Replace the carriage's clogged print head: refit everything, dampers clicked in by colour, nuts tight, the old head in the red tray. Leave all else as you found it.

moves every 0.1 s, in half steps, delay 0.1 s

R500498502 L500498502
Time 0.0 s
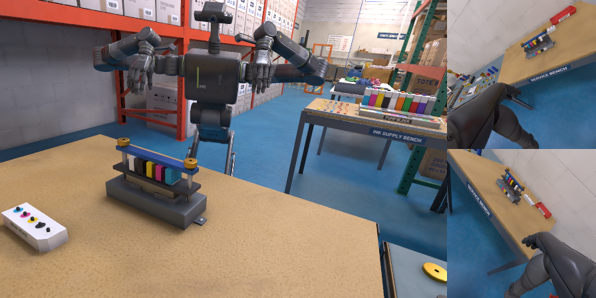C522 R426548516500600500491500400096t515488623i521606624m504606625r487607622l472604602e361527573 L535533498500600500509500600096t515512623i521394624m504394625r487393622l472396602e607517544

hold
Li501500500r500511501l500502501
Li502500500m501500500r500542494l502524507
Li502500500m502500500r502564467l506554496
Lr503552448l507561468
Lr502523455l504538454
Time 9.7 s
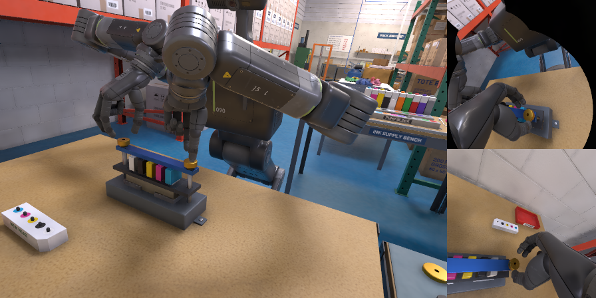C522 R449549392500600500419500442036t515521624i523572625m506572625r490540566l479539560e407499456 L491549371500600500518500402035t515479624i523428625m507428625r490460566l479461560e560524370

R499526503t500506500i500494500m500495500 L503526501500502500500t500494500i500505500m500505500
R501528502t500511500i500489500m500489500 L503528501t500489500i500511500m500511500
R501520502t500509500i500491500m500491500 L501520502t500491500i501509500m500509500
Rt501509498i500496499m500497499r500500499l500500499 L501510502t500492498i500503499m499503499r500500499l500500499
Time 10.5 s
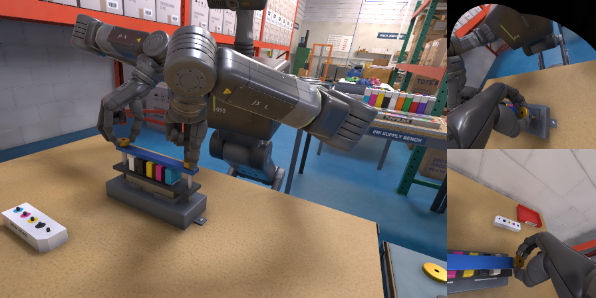C522 R449555393500600500421500439019t514530623i524564624m507564624r490540563l479539557e406501456 L491555371500600500520500402018t516468623i524437624m506434624r490460563l479460557e561527370

R498500501499422498500 L500500504500422500500t503467485i497515495l501499498e575502496
R498500501499412498500r500500497 L497500504500412500500t502470487i498514496m500517493r500500497l500500498
R500500500498410501500r500500497l500500498e455534568 L499500503500410500500t502468486m500517493l500500498
R499500498498410501500 L498500501500412500500t502466484i498515494m500518492r500499497l500500498
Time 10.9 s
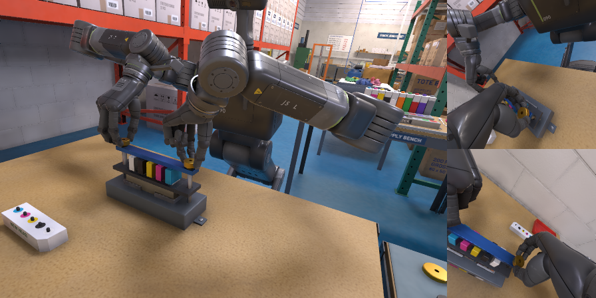C522 R449555393500600500465500406019t516530624i524564625m505563624r490540560l479540554e397506468 L491555371501600500569499428018t517469623i524438624m506434624r490460560l479460554e576527370

R500500500497428499500i497482493r500501497l500500498 L498500501501430502500i497515494l500499498
R499500498499460498500 L498500501501462502500r500499498l500499498
hold
R502500499500498500500t502535484i498481493r500501499l500501499 Li497514495r499499499l500499499
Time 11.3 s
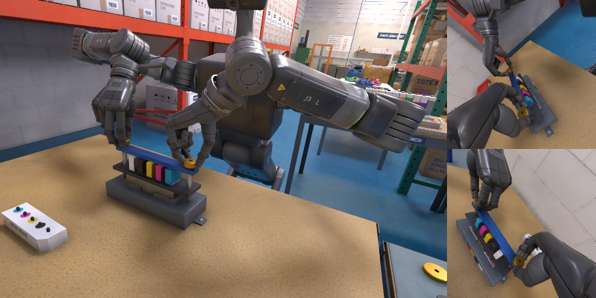C522 R448555393500600500496500400019t517530624i523564625m505563624r490541557l479540552e394510474 L491555372500600500588500452018t516469623i524438624m507434624r490459557l478459552e583527371

hold
hold
R502500499500464500500t502533485i497483494m500486494r499501499l500501499 L499500498498462501500t501468486i497513495m499517493r500499499
R500500500500426500500t501529488i497485495m500488495 L496500497497426499500t501472488i498511496m499515494e541476509
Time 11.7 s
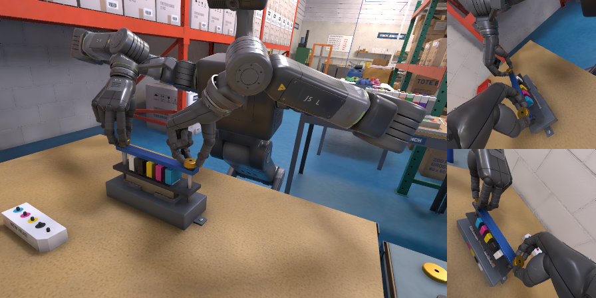C522 R449555393500600500503500400018t516530624i524564625m505563624r490542556l478541551e393511475 L491555372500600500591500459018t517469624i524438624m507434624r490458557l478458551e585526371

R500500500500404500500t501527490i498487496m501490496r499501499 L498500496498404501500t500474490i498510497m499514495r500499499
R500500500500402500500t500525491i498487496 L498500496498402501500t500476491i498510497m499513496
R502500499499400498500t500523491i498487496m501490496r500501500 L500500496498402501500t499477491i498509497m500512495
R502500499499396498500t500522492i498488496m500491496 L500500496500398500500t499478492m500512495
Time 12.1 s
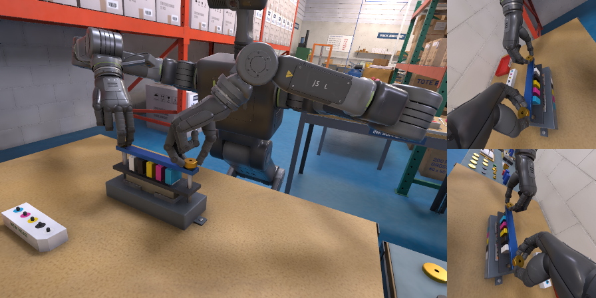C522 R448554393500600500562501421019t515530624i524564625m506564624r490543556l478542551e392518475 L491555372500600500598500521018t517469624i524437625m506434625r490457556l478458551e591520373

R503500501499394498500t500521493m500491497 L500500496500394500500t498479493i498508498m500511496e465480494
R503500501500388500500i498489497 L502500495498388501500t498480493
R503500501500382500500 L502500495497382499500e420466491
R503500501500378500500t501520493 L503500496497378499500m499510496e399452498
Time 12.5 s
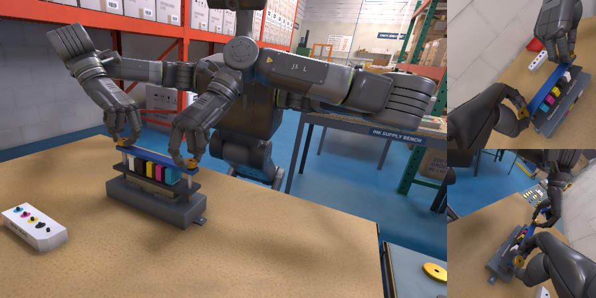C522 R448554393500600500599500483019t515530624i524565625m506564625r490543556l478542551e397524462 L490555372500600501559499581019t516470624i524437625m507434625r490457556l478458551e582515372

R503500501500378500500t501518494i498490497m499492497 L504500495499376498500t499481494i499507498m499509497e392442506
R503500501500414500500t500508498i499496499m500496499 L505500497497412499500t500492498i499503499m500504499e424446511
R502500504500466500500t500499500i500501500m501500500 L507500496496466497500t501500500i500499500m501500500
R502500504501532502500m501501500 L508500498499532498500t501501500i500498500m501499500
